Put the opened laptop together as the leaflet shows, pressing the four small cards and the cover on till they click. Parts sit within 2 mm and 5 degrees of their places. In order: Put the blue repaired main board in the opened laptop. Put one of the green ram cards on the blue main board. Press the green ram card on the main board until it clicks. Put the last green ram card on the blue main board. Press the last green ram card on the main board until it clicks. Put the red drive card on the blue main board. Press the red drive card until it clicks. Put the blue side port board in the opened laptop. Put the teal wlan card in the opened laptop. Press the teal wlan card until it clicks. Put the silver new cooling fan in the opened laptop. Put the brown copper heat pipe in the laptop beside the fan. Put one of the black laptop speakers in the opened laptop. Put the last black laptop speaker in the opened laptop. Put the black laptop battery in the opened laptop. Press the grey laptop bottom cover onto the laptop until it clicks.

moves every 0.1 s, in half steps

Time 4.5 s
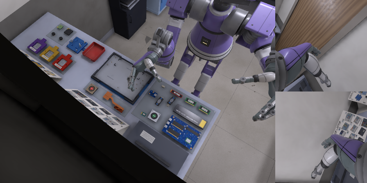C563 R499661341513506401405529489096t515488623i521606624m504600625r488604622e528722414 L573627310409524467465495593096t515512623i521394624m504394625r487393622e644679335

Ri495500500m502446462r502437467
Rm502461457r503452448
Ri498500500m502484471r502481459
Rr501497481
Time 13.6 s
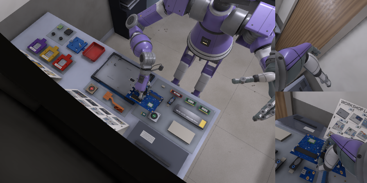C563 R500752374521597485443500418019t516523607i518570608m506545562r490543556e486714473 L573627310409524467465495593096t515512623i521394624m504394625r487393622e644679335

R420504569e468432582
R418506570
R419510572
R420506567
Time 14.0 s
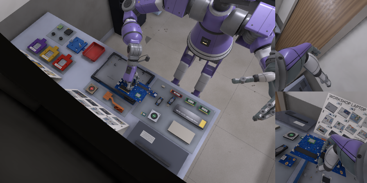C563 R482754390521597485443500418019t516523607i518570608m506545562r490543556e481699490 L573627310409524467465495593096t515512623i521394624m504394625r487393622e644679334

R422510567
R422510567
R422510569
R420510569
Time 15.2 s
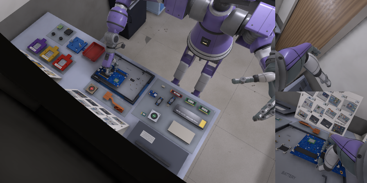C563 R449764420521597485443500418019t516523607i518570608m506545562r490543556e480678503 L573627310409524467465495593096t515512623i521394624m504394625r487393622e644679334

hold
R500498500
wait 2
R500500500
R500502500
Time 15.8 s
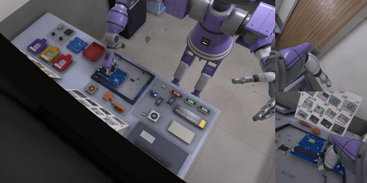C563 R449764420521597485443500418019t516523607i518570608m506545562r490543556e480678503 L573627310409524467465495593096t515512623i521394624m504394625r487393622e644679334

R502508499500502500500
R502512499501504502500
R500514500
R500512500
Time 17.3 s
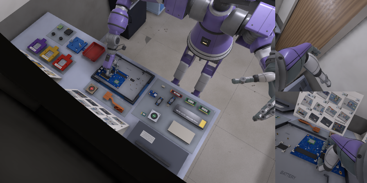C563 R449767419520597485442500419022t516521607i518571608m506545562r490543556e480680503 L573627310409524467465495593096t515512623i521394624m504394625r487393622e644679334

R520462490497500497500t500497500m500498507r500498506
R542454481496500493500m500498507r500498507
R568464470492500488500m500500506r500499505
R587480462490498486500m500500505r500499503
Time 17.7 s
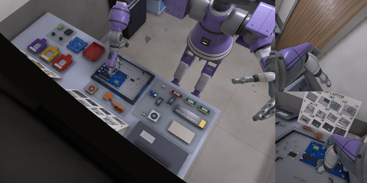C563 R455759416523596483442499419026t516518607i517575608m506543570r490541563e480674504 L573627310409524467465495593096t515512623i521394624m504394625r487393622e644679334

R596488457489498484500r500500502
R598490457489500482500r500500501
R598492457489500482500r500500501
R598492457489500484500
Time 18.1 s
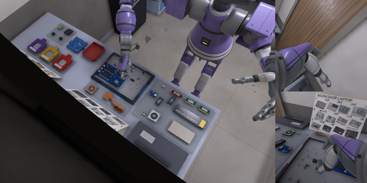C563 R479756405535590474442499418026t516518607i517575608m506543574r490540566e480678503 L573627310409524467465495593096t515512623i521394624m504394625r487393622e644679334

R596492459489500484500
R596490457489500482500
R594492458489500484500e513562488
R596494457489500484500
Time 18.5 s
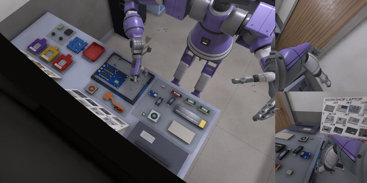C563 R500754395545583467442499419026t516518607i517575608m506543574r490540566e482690502 L573627310409524467465495593096t515512623i521394624m504394625r487393622e644679335

R596494457490498488500
R598496457493498492500
R597498455497500497500
R599502454501500502500
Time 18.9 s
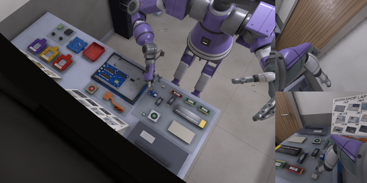C563 R521753385550578463442499418026t516518607i517575608m506543574r490540566e490710495 L573627310409524467465495593096t515512623i521394624m504394625r487393622e644679335

R600504456504500507500e556596436
R600508456507500510500e561590424
R599508454508500512500e571582415
R599508454508500512500e578572410
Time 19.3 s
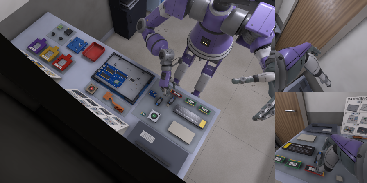C563 R543754375545583467442499418026t516518607i517575608m506543574r490540566e503730479 L573627310409524467465495593096t515512623i521394624m504394625r487393622e644679335

R598506457508500512500e580558412
R600508456508500512500e586546410
R599508454508500512500e587532412
R599508454508498512500
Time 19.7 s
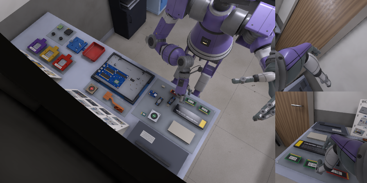C563 R564756365537589472442498418026t516518607i517575608m506543574r490540566e522740459 L573627310409524467464495593096t515512623i521394624m504394625r487393622e644679335

R600508456508498512500
R596512457508500512500
R585522463507500510500e572496439
R566530470505500509500e541490448
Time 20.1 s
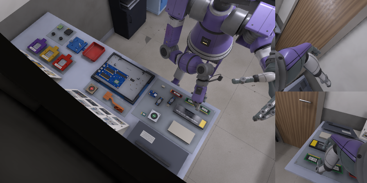C563 R584760356529593478443498418026t516518607i517575608m506543574r490540566e540741443 L573627310409524467464495593096t515512623i521394624m504394625r487393622e644679335

R537534483e508490464
R511530495e492494488
R500518500e492498500
hold
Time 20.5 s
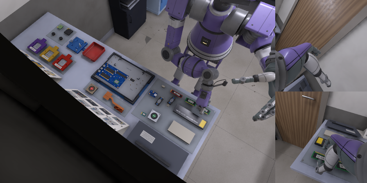C563 R589765353527594479443498418026t516518607i517575608m506543574r490540566e540740439 L573627310409524467465495593096t515512623i521394624m504394625r487393622e644679335

hold
hold
hold
R501504502t500502500i500498500
R501508502t500503499i500497499
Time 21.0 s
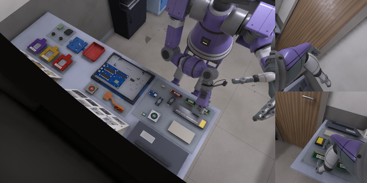C563 R589766353527594479443498418026t516518607i517575608m506543574r490540566e540740439 L573627310409524467465495593096t515512623i521394624m504394625r487393622e644679335

R500516500t500502500i500498500
R500520500t500502499i500498499
R500518500t500500501i500501500
R500512500t500499500i500501500
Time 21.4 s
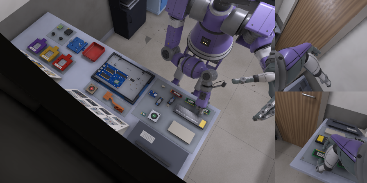C563 R589769353527594479443498418022t516521606i517573607m506543574r490540566e540740440 L573627310409524467465495593096t515512623i521394624m504394625r487393622e644679335

Rt500499500
hold
hold
Rt501505500i501495500
hold
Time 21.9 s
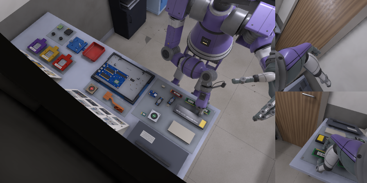C563 R589770353527594479443498418019t517523606i517571607m506543574r490540566e540740440 L573627310409524467465495593096t515512623i521394624m504394625r487393622e644679335

Ri500495500
Rt500502500i500495500
Ri500495500
Rt500499500i500499500
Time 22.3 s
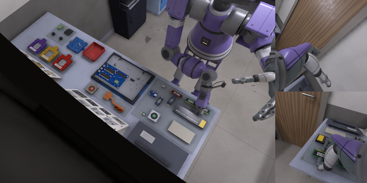C563 R589770353527594479443498418015t517525606i517566608m506543574r490540566e540740440 L573627310409524467465495593096t515512623i521394624m504394625r487393622e644679335

Rt500500499i500499499r500500499
Rt500502499i500498499m500500498r500500497
Rm500500497
Rt500504499i500496499m500500497r500500497
Rt500504499i501495498m500500497r500500497
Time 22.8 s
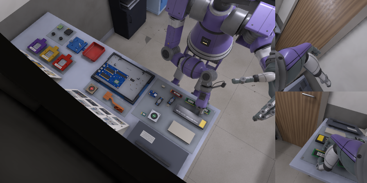C563 R589770353527594479443498418014t517526606i517566608m506543571r490540563e540740440 L573627310409524467465495593096t515512623i521394624m504394625r487393622e644679335

Rt500505499i501494498m500500497
Rm500500497r500500497
R500494500t500502499i500496499m500500497r500501498
R500482500m500501498
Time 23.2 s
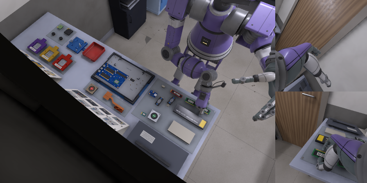C563 R589770354527594479443498418014t517526607i517566608m506543567r490541559e540740440 L573627310409524467465495593096t515512623i521394624m504394625r487393622e644679335

R492464502
R477446507
R451448517e461496503
R423464529e438498522
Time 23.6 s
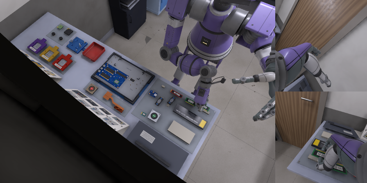C563 R583760356527594479443498418014t517526607i517567608m506544566r490541559e536740440 L573627310409524467465495593096t515512623i521394624m504394625r487393622e644679335

R406480534t500503498i501495498e426498540
R401488538i501494498m500500499r500501499e421494550
R402490537t500504498m500500498r500501498e422486554
R401492538i501493497e423480558
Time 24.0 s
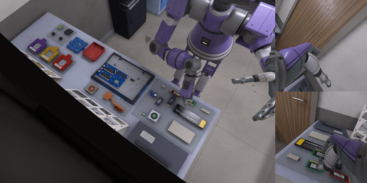C563 R562756364527594479443498418014t518526607i517567608m506544565r490542558e519738451 L573627310409524467465495593096t515512623i521394624m504394625r487393622e644679335

R402492535t500505498m500501498r500501498e426474561
R400492536t500503499i501495498e427468563
R399490538t500502499e426458568
R399492538m500499501r500499501e429450569
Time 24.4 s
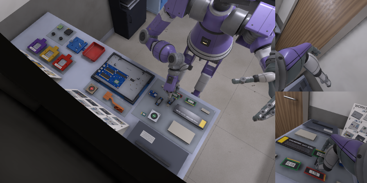C563 R540754372527594479443498418015t518526607i517566608m506545563r490543556e503731466 L573627310409524467465495593096t515512623i521394624m504394625r487393622e644679335

R400492536i501496498m500499502r500499502e433442570
R400492536498502501500m500499503r500499503e440436572
R402494537
R399496538i500495498
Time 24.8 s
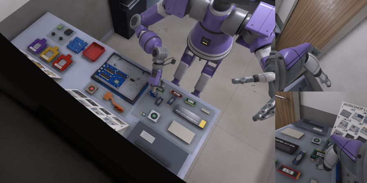C563 R519752381527594478442497418014t518526607i518566608m506544566r490542559e490717481 L573627310409524467465495593096t515512623i521394624m504394625r487393622e644679335

R401500538
R402504537
R398506536t499502499i501496499
R398508536
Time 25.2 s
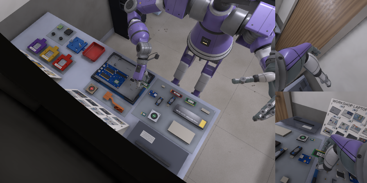C563 R497753389527594478442497418014t518526607i517566608m506544566r490542559e483700494 L573627310409524467465495593096t515512623i521394624m504394625r487393622e644679335

R401510538t499503498i501495498m500500499r500500499
R401510538t500504498i501494497m500501498r500501498
R402510537i501493497
R402510537t500505498m500501498r500501498
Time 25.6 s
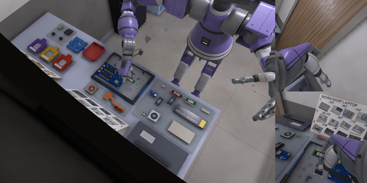C563 R475755398527594478443497418014t517526607i518566608m506545565r490543557e480687500 L573627310409524467465495593096t515512623i521394624m504394625r487393622e644679335

R399508538
R400508536499500502500
R402510535m500500499
R401510538
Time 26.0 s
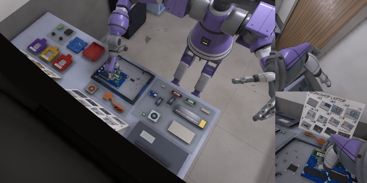C563 R453757406526594477442496418015t517526607i518566608m506545563r490543556e479682500 L573627310409524467465495593096t515512623i521394624m504394625r487393622e644679335

R410516535
R421526529
R445532520
R476530509
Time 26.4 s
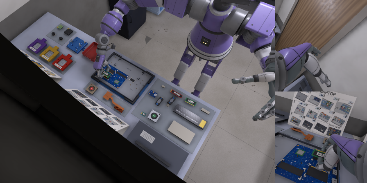C563 R436762413527594477443496418015t517526607i518566608m506545563r490543556e480690497 L573627310409524467465495593096t515512623i521394624m504394625r487393622e644679335

R496522501
R502512501
Rt499502498i500495498
R500500500i500496498m500499502r500499501
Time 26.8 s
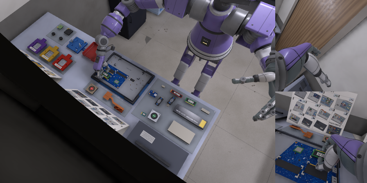C563 R435765414526594477443496418015t517526607i517566608m506545563r490543556e480692496 L573627310409524467465495593096t515512623i521394624m504394625r487393622e644679335

Rm500499503r500499502
Rr500499502
Rm500500502
hold
R500500500499500498500
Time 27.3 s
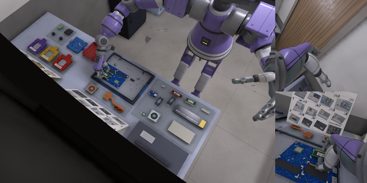C563 R435765413526594477443496418014t517526606i517567608m506544566r490542558e480692496 L573627310409524467465495593096t515512623i521394624m504394625r487393622e644679335

R500502500499500496500
R499502498498500494500
R498502499496498495500
R498502501496498495500
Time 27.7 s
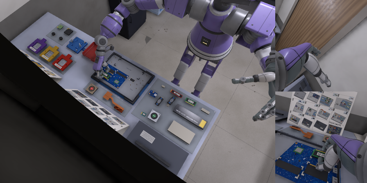C563 R435765413529592476443497418014t517526606i517567608m506544566r490542558e480694495 L573627310409524467465495593096t515512623i521394624m504394625r487393622e644679335

R500504500498500494500
R500508500498500494500
R500512500
R498512501
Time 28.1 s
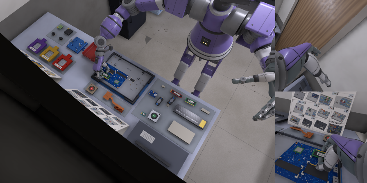C563 R435767413533591474443497418014t517526606i517567608m506544566r490542558e481696493 L573627310409524467465495593096t515512623i521394624m504394625r487393622e644679335

hold
R500502500
hold
hold
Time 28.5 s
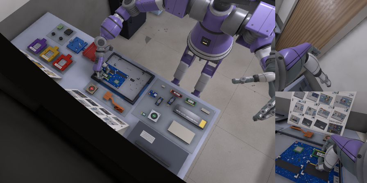C563 R435768413533591474443497418014t517526607i517567608m506544566r490542558e481697493 L573627310409524467465495593096t515512623i521394624m504394625r487393622e644679335

hold
Rt500501499i501497499r500500501
R500500500t500501500i500499500
R500498500t500499500i500501500r500500499
R500496500t500498500r500500499
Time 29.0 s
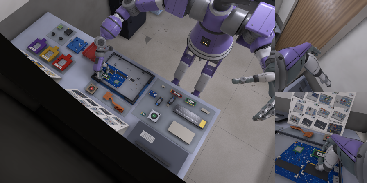C563 R435768413533591474443497418015t517526607i517567608m506544566r490542559e481697493 L573627310409524467465495593096t515512623i521394624m504394625r487393622e644679335

R500492500502500499500t500497500i500503500
R503488503t499496500i499505500m500499503r500499503
R509490510506500500500m500499505r500499505e493472510
R515494516513500500500m500500506r500499506
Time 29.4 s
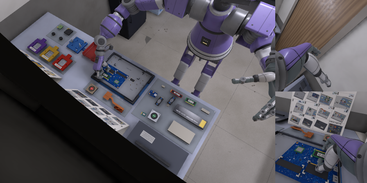C563 R436766414533592477443500418021t516522607i517572608m506543569r490541561e480693494 L573627310409524467465495593096t515512623i521394624m504394625r487393622e644679335

R516494518516500499500
R516500518516500499500m500500503r500500503
R510504514510500499500
R506506507
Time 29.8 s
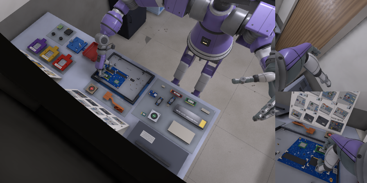C563 R439766418533593486443508418022t516521607i517572608m506543574r490541566e479688497 L573627310409524467465495593096t515512623i521394624m504394625r487393622e644679335

R503510503502500499500
R501512502
R500514500
R501516502
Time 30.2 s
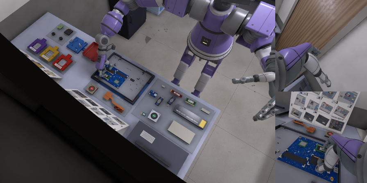C563 R440767418533593487443509418021t516521607i517571607m506543574r490541566e479689496 L573627310409524467465495593096t515512623i521394624m504394625r487393622e644679335

hold
R503514503i499502502
Ri499503503
hold
R503510503i499505504
R503500503t500499500i498506504
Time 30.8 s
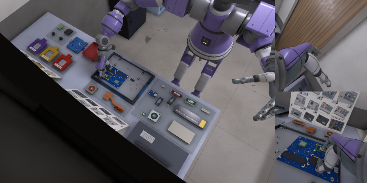C563 R439767418532594486443508418021t516521607i517571606m506543574r490541566e479689496 L573627310409524467465495593096t515512623i521394624m504394625r487393622e644679335

R505486503
R519466494501498496500i499505502
R537448485496498495500i500501500
R564456475493500492500i500498499
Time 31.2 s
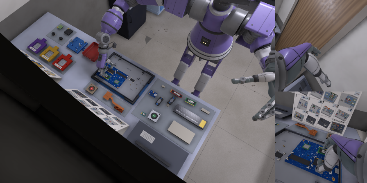C563 R444760417534593486444509418025t516520607i516576610m506543574r490541566e479683499 L573627310409524467465495593096t515512623i521394624m504394625r487393622e644679335

R587474468490500486500i500497498
R594486464487500485500
R596490464487500485500i500499499
R596490464487498485500
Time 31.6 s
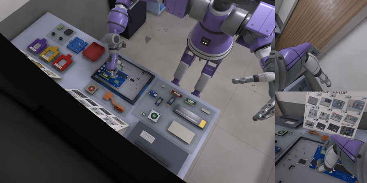C563 R464756409543588478444507417023t516520607i516574608m506543574r490541566e480679502 L573627310409524467465495593096t515512623i521394624m504394625r487393622e644679335

R596492466489498484500
R598492463489500484500
R598490463488500487500
R599490462488500487500
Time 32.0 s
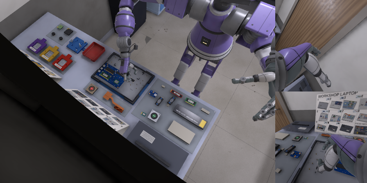C563 R485754400552580471445505416023t516520607i516574608m506543574r490541566e480681501 L573627310409524467465495593096t515512623i521394624m504394625r487393622e644679335

R598492463490500488500
R600498464493498492500
R599500462495498497500
R599502462499500504500
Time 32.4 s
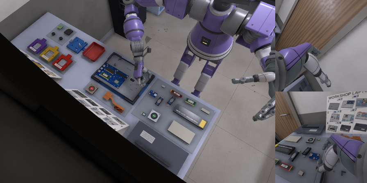C563 R504753393557576468447504416023t516520607i516574608m506543574r490541566e483694499 L573627310409524467465495593096t515512623i521394624m504394625r487393622e644679335

R599504461503500512500e537600468
R597506461505498515500
R599508461507498517500
R599508461507498517500
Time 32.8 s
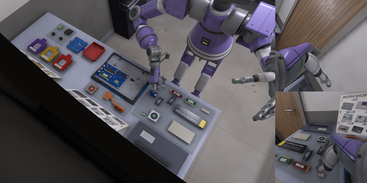C563 R526754384550581470447502415023t516520607i516574608m506543574r490541566e492716489 L573627310409524467465495593096t515512623i521394624m504394625r487393622e644679335

R599508461507498517500
R599510462507498517500e571576417
R599510462507498517500e575564413
R601510462507498517500e582554411
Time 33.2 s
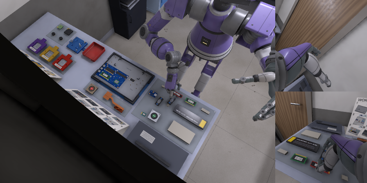C563 R550756374539589476448500415023t516520607i516574608m506543574r490541566e508734471 L573627310409524467465495593096t515512623i521394624m504394625r487393622e644679335

R598512463507498517500e584540417
R587520468506498515500e575528434
R568530476505498511500e560518455
R538534487e532510482
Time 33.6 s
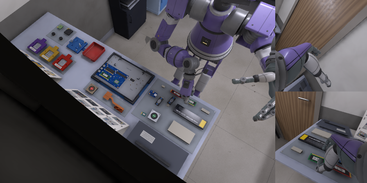C563 R568761367529594481449498414023t516520607i516574608m506543574r490541566e524741456 L573627309409524467465495593096t515512623i521394624m504394625r487393622e644679335

R513530496e511504501
R500516500e500500506
R498506501e499500502
Re498500501
